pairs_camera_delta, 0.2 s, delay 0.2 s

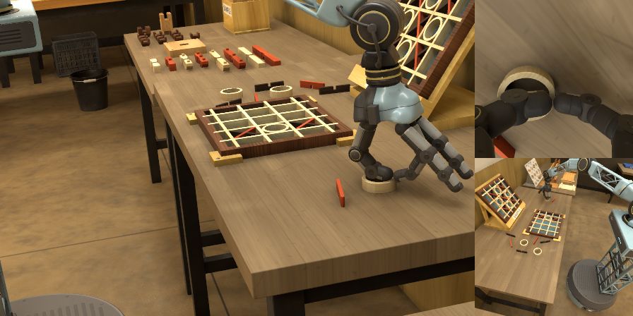R 279 37 1279, 16 94 29, 83 3 -56, 0, tips 0 -14 158, 30 118 163, 0 10 160, -30 118 163. Camera 508, -9 -94 -34

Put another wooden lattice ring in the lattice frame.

position x=-9 y=-46 z=+3 grip=-1 thumb thumb_x=+0 thumb_y=+2 thumb_z=-1 index index_x=+0 index_y=-7 index_z=+5 middle middle_x=+0 middle_y=-5 middle_z=-2 ring ring_x=+0 ring_y=-9 ring_z=+6
